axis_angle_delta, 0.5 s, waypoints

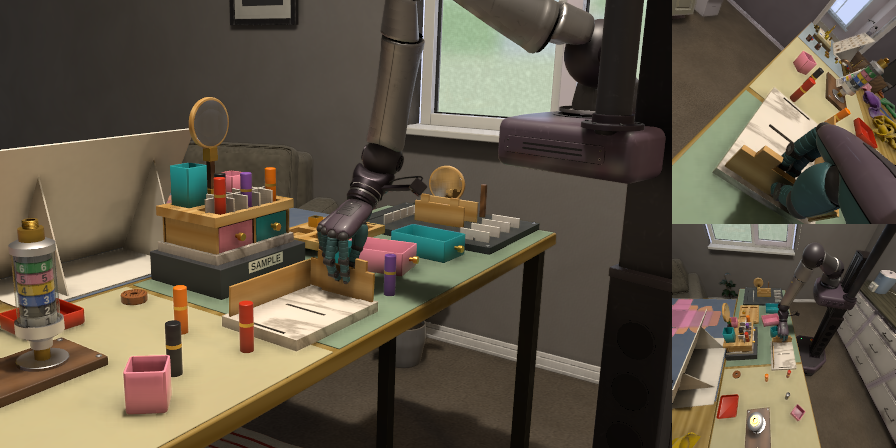R 328 343 42, 2 8 -100, -21 98 8, 0, tips 15 37 124, 24 52 125, 5 52 125, -10 43 56, -22 42 51. Base. Camera -621 1188 452, 73 -64 -24, -65 -76 1

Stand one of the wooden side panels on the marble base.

position: 0.1 -0.1 -1.5; rotation: -0.47 0.87 -0.12 0.6; gripper: 0.0; thumb: 0.4 3.0 -1.4; index: -0.4 -1.4 -0.6; middle: 0.0 -1.4 -0.8; ring: 0.0 -0.1 0.0; little: 0.0 -0.1 0.0
base: 0.0 0.0 0.0
